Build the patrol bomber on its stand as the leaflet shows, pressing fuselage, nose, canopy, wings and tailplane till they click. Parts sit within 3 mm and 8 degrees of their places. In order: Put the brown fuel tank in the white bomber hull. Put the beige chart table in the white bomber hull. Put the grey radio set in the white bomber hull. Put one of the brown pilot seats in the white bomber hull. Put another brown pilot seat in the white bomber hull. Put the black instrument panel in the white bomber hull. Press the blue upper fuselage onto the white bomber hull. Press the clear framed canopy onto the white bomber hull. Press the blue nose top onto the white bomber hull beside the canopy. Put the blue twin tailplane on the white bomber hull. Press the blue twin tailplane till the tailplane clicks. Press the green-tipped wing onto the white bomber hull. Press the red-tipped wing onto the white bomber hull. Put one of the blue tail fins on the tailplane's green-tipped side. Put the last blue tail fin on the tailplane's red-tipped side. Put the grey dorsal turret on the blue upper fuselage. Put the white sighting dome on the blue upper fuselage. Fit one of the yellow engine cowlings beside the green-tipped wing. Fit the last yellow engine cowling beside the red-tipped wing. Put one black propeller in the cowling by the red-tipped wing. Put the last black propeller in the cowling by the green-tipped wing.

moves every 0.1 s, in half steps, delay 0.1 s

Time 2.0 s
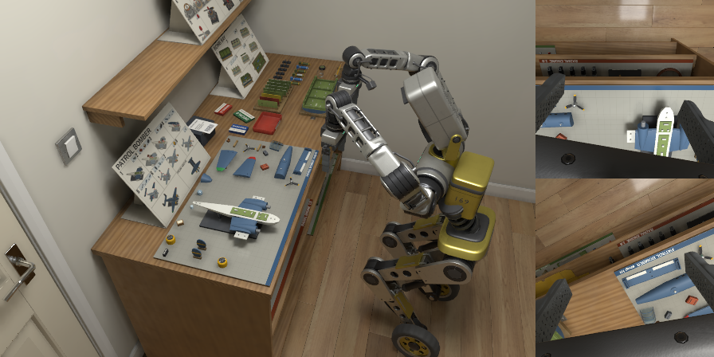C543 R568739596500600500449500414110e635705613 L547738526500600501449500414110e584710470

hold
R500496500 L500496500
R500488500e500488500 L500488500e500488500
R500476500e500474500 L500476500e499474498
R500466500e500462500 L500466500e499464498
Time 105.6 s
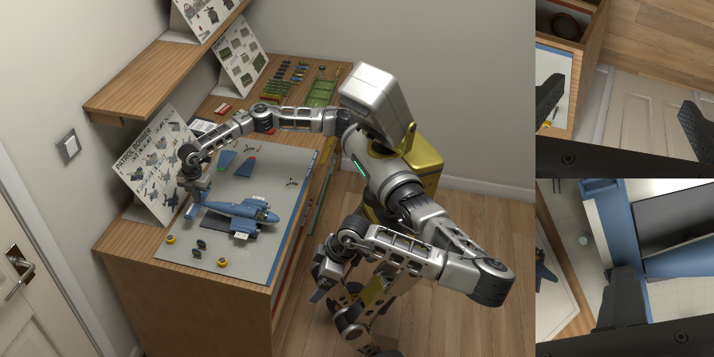C543 R428791534499600500595501470000e488727574 L524745416466594508478500403110e608702383

R500524500
R500526500
hold
R500514500
R500486500
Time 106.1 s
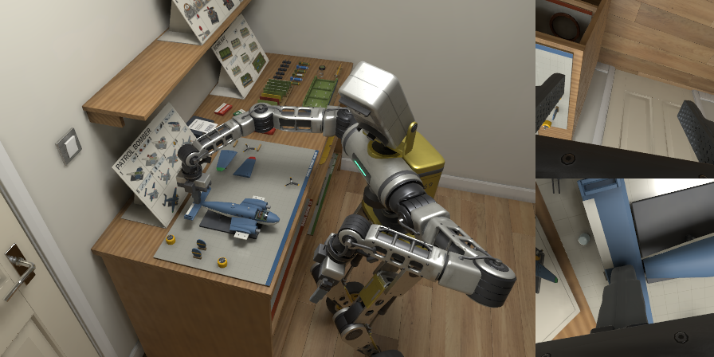C543 R428791534499600500595501470000e488727573 L524746416466594508478500403110e608702383

R500468500
R500468500
hold
hold
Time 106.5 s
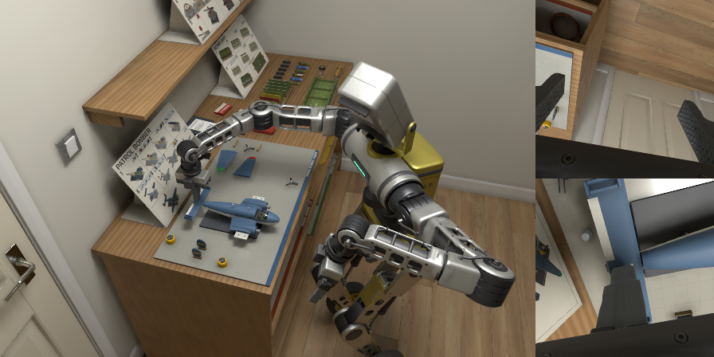C543 R428787534500600500595500470000e488725574 L524745416467594508478500403110e608702383

hold
hold
R502488512500486500540
R504480528500470500540
R509482552499446503540
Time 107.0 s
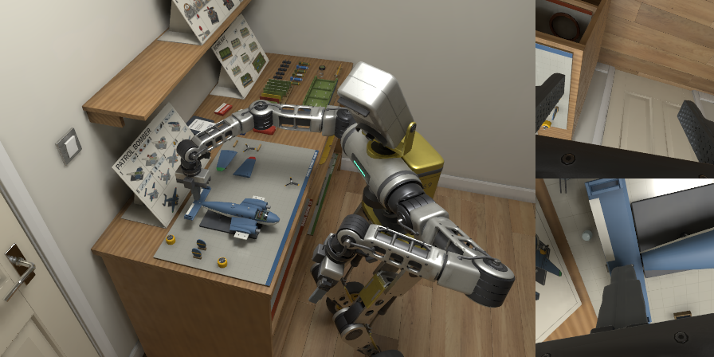C543 R429786535500600500597500474000e489725575 L524746416467594508478500403110e608702383

R515494573499424503540
R519502587501410502540
R520504591499404503540
R521504593499402503540
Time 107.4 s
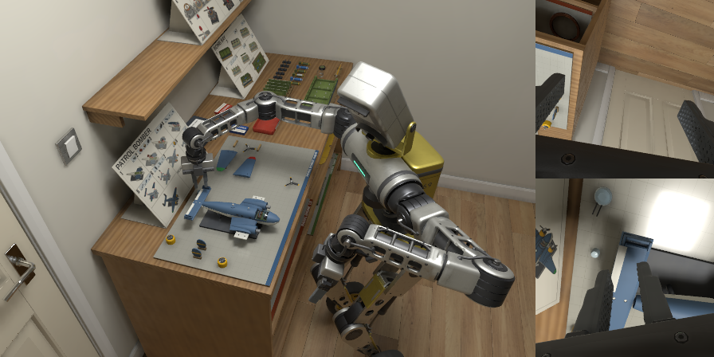C543 R431784550498600499597502525039e493724589 L524746416467594508478500403110e608702383

R522504595499402503536
R521506593498400501500
R523508592498400501500
R523512592496400501500
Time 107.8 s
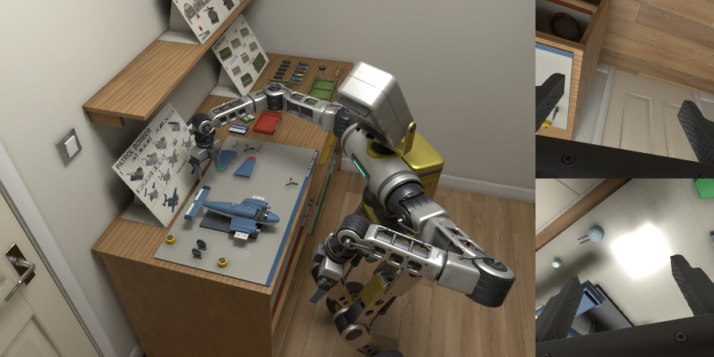C543 R436785570498600496554504584086e502725604 L524746416467594508478500403110e608702383

R522514595496400501500
R522516595497400499500e527500530
R523518594497400499500
R523522594497402499500
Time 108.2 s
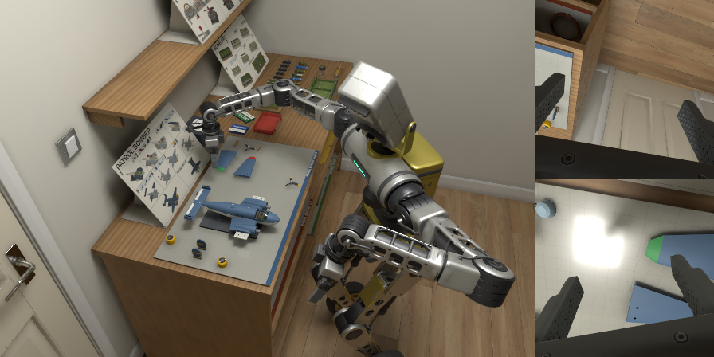C543 R441788591501600493483507598086e510726612 L524746416467594508478500403110e608702383

R523526594497402499500
R522526590497406499500
R519526583499414498500
R516520564499432498500
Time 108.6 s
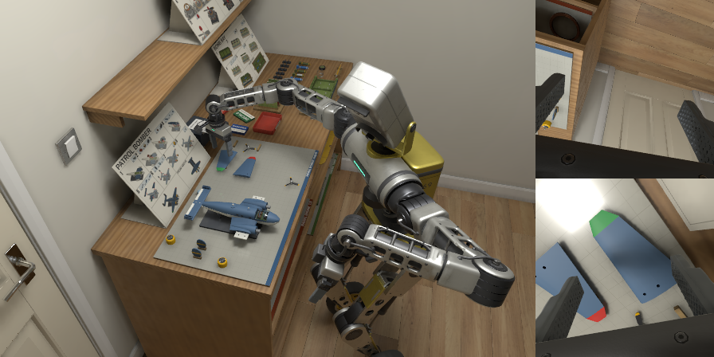C543 R446793611507600494423509563086e513728616 L524746416467594508478500403110e608702383

R510514541499454498500
R504508522500476500500
R500502506
hold
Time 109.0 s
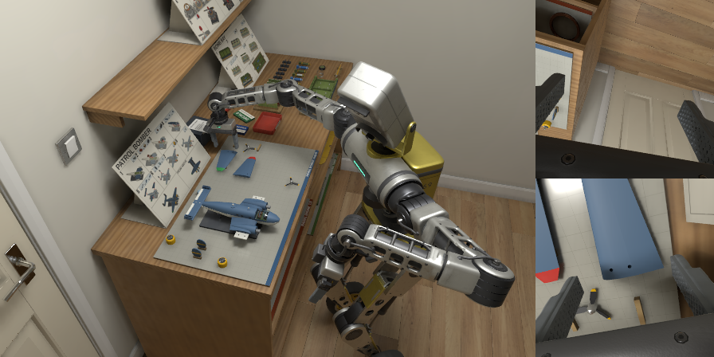C543 R448796621510599496405511530086e514729616 L524746416467594508478500403110e608702383

hold
hold
R502514499
R502530499
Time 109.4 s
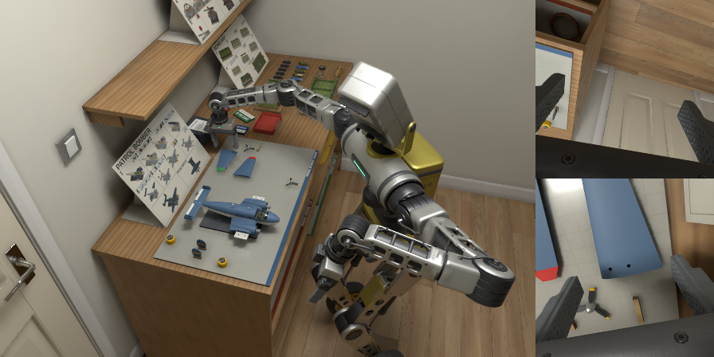C543 R448796621510599496405510530086e514729616 L524746416467594508478500403110e608702383

R501540497
R501540497
R500536500
R500528500
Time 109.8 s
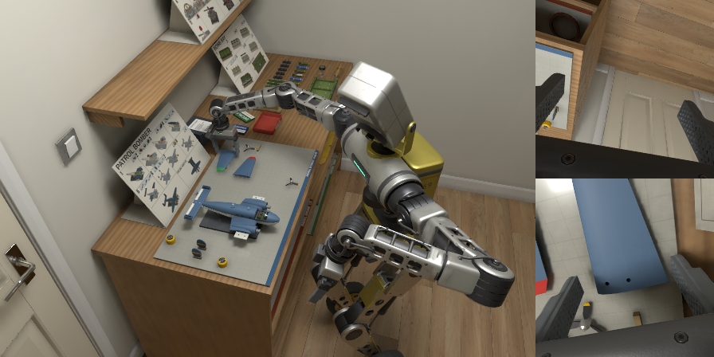C543 R449804621510599497405510530086e513732615 L524746416467594508478500403110e608702383

R500514500
hold
hold
hold
R500500500502500499460
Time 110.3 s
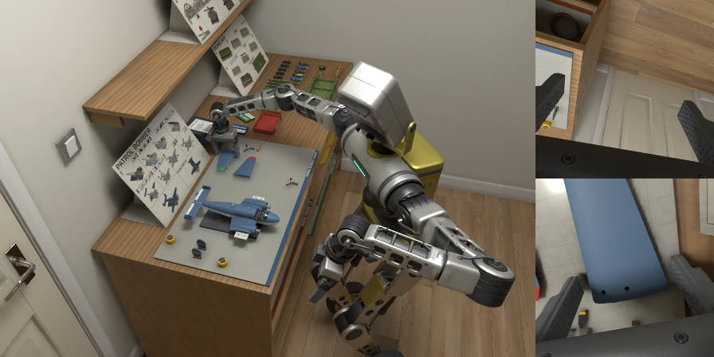C543 R449807621510599496405510530086e512733614 L524746416467594508478500403110e608702383

R500500500502500499460
R500500500500500500460
R500500500500500500490
R502490495500500500490
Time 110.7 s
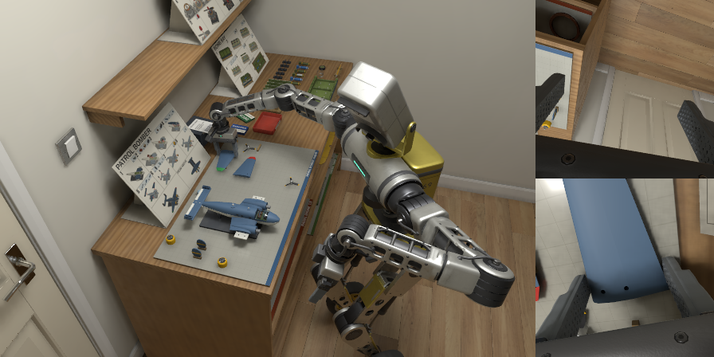C543 R449807621510599497405510530071e512733614 L524746416467594508478500403110e608702383

R503472486500502500490
R510454466500506500500
R519440437499510498500
R524434413497512499500
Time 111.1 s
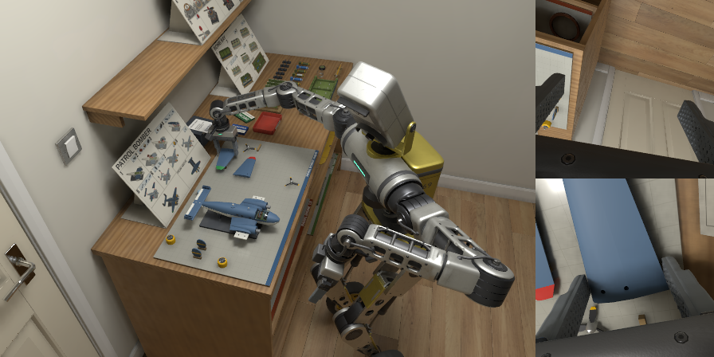C543 R450802617510599497406510532071e515731616 L524746416467594508478500403110e608702383

R528434401498514501500
R529436399500516500500e511480511
R528440401499516498500e501482502
R524452413499512498500e494490496
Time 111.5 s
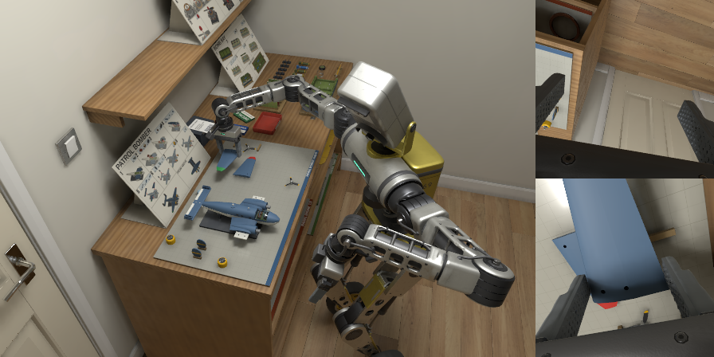C543 R455788597509600496410509542071e519726620 L524745416467594508478500403110e608702383

R519466437499508498500e496494495
R511480462499506498500e496496495
R504492483e499498498
Re499498498
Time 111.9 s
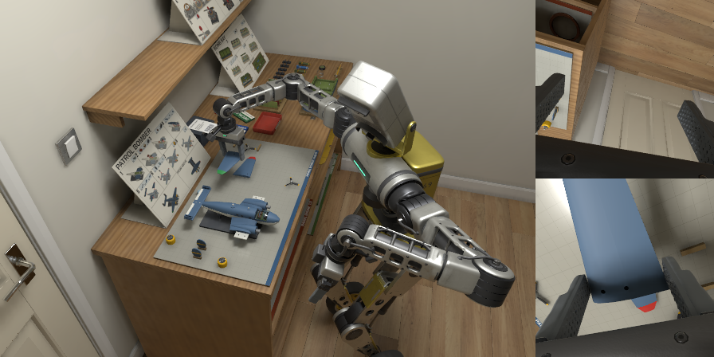C543 R459780583509599495413510548071e518725619 L524746416467594508478500403110e608702383

hold
hold
hold
B500500504
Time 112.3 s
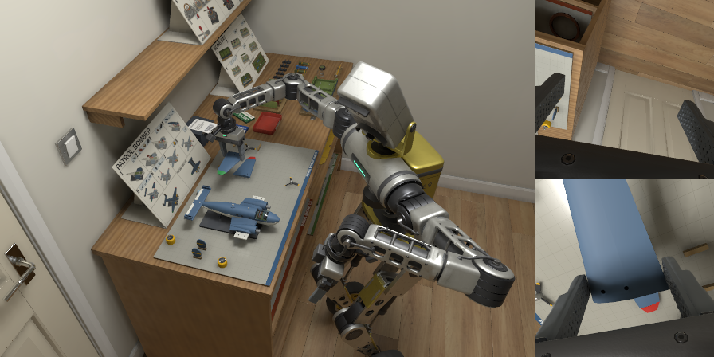C543 R460780583510599495413511548071e518724619 L524746416467594508478500403110e608702383

B500500515
B500500531
R499500496 B500500547
L501500497 B500500559
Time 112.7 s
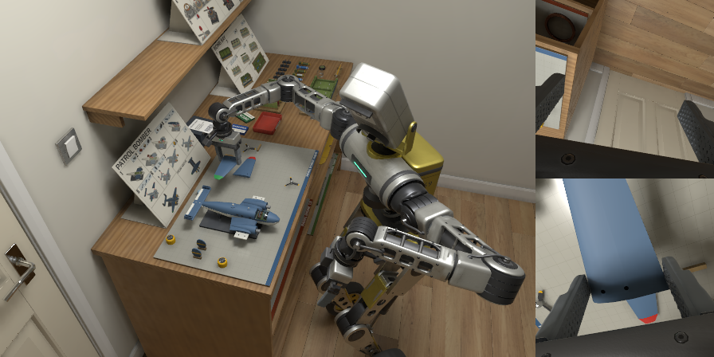C543 R455780574510599496410511543071e513724616 L530746412466594506484500401110e614702384

L504500499 B500500566
B500500568
B500500566
B500500560
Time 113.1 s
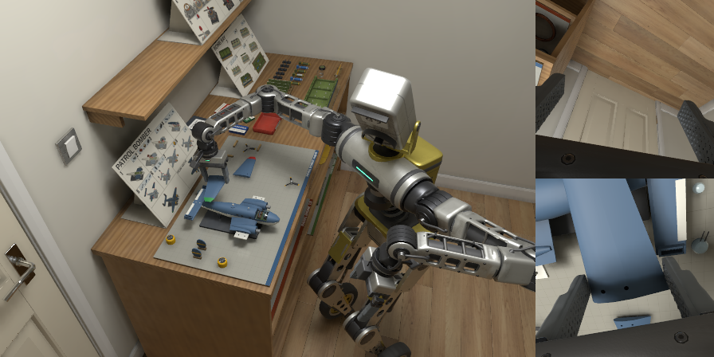C543 R445780546511599498404511524071e494724599 L551746402466594499504500400110e638703391

B500500551
R500500500498500501500 L498500501 B500500537
R501500502 B500500521
hold
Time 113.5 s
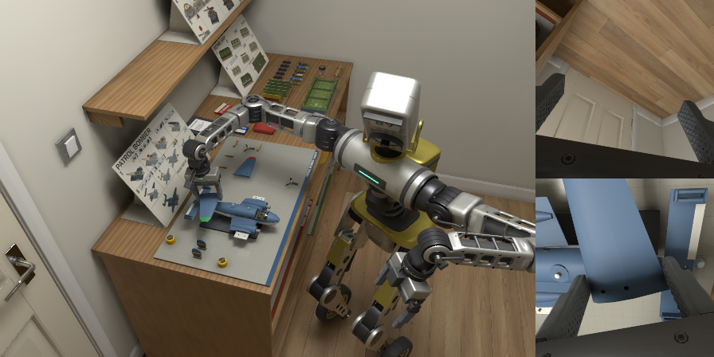C543 R441780525510599499401510510071e481724583 L566746397466594494517500402110e655703400

R499500503 L498500501
hold
hold
hold
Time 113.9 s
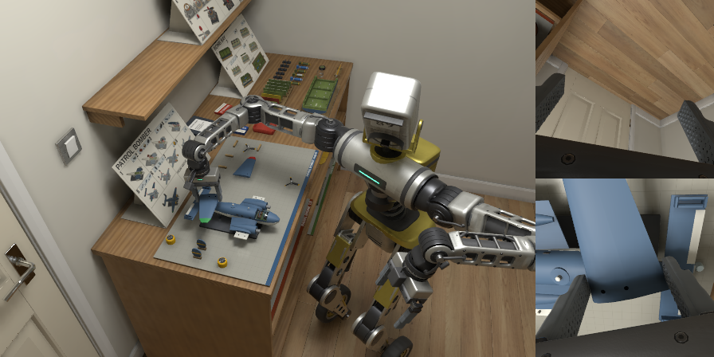C543 R441780525510599499401511510071e481724582 L566746397466594494518500402110e656702400

R512500487500502500500
R525502471500506500500
R541506450500510500500
R554512434500512500500
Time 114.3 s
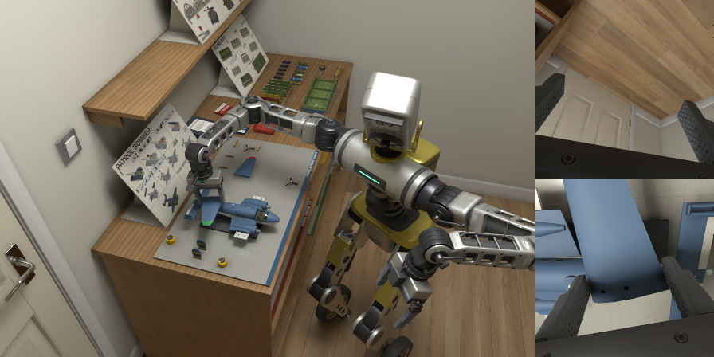C543 R445780521510599498401510513071e480724582 L566746397466594494518500402110e656702400

R563520424500514500500
R568526420500516500500
R565528424499514498500
R556528433499512498500
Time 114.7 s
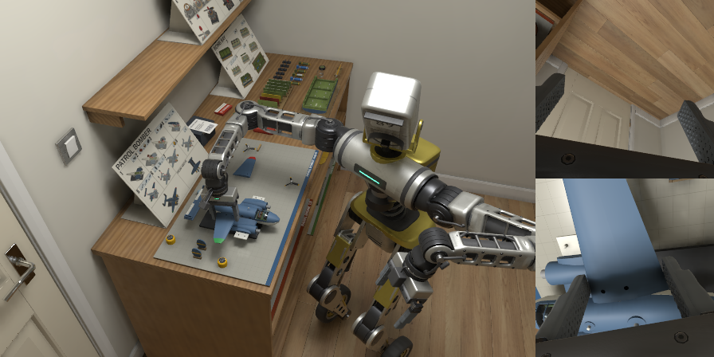C543 R459785505510599498403510524071e477726575 L566746397466594494518500402110e656702400

R541526452498510501500e486504465
R526522468498506501500e491498478
R511516485
R503512497
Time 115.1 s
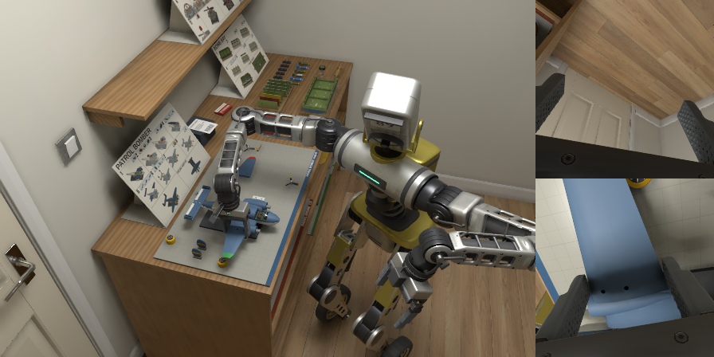C543 R466790495510599497405510529071e474727568 L566746397466594494518500402110e656702400

R500508500
hold
hold
hold
R500506504500502500500
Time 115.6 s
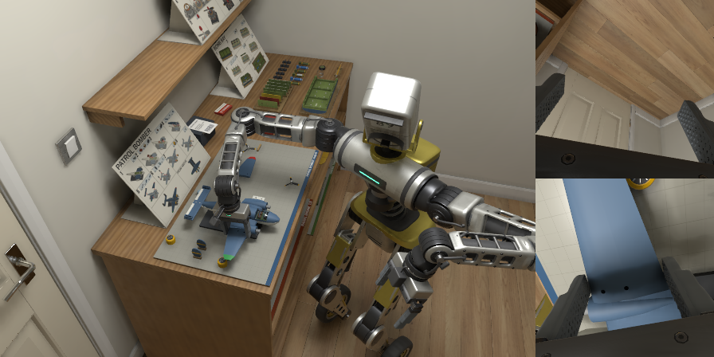C543 R467792495510599497405510529071e474727567 L566746397466594494518500402110e656702400

R501510508
R500512506
R499510503
R500508500
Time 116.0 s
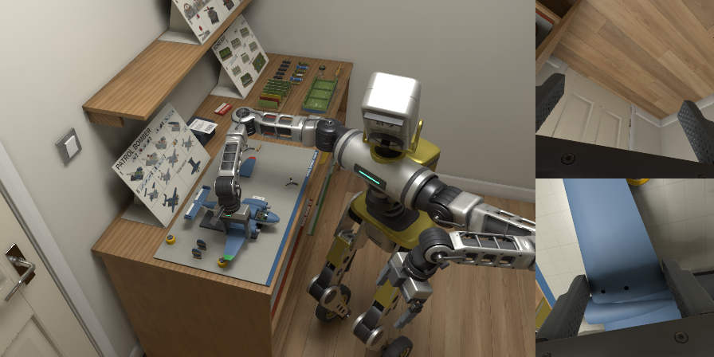C543 R467794496510599497405511530071e474728568 L566746397466594494518500402110e656702400

R500506500
R500508500
R500508500
R500506500
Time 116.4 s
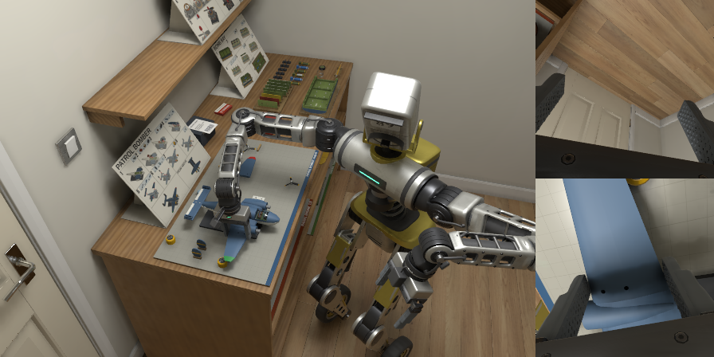C543 R467795496510599497405510530071e474728568 L566746397466594494518500402110e656702400

R500504500
hold
hold
R500508500499500496504
R500514500496500491500
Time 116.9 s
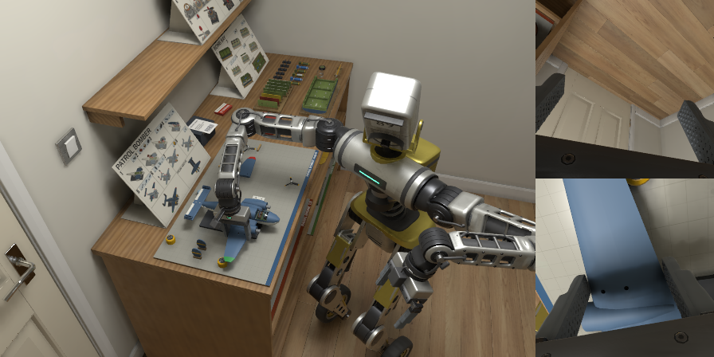C543 R467796496510599496405511530071e474728568 L566746397466594494518500402110e656702400

R502520499496500484500
R503526501495500482504
R501528502497500486500
R501528504
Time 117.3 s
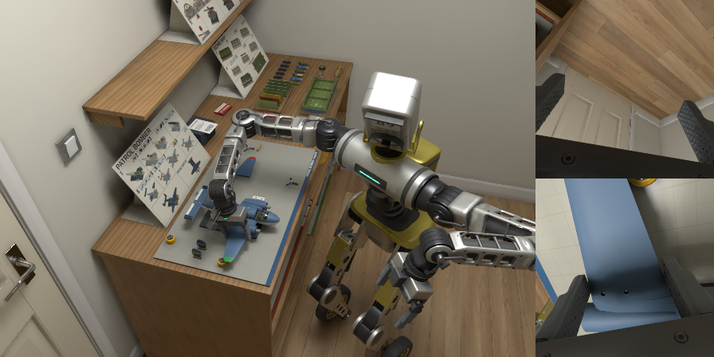C543 R467797495521598493407522529071e474729568 L566746397466594494518500402110e656702400

R500526504499502498500
R498522507500500500504
R498518507503500501500
R497516508
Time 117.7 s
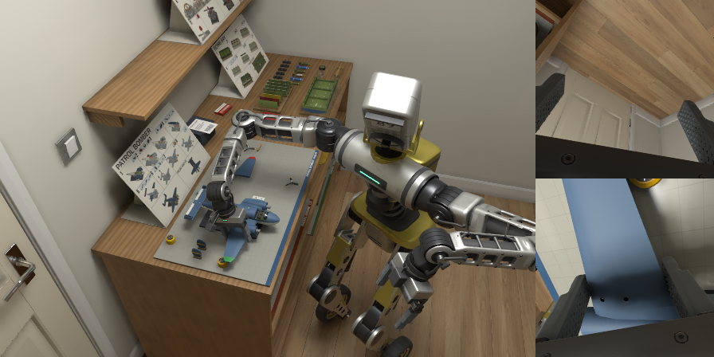C543 R467799495524597491408525529069e474731568 L566746397466594494518500402110e656703400

R497506508
R497498508
R497496508
hold
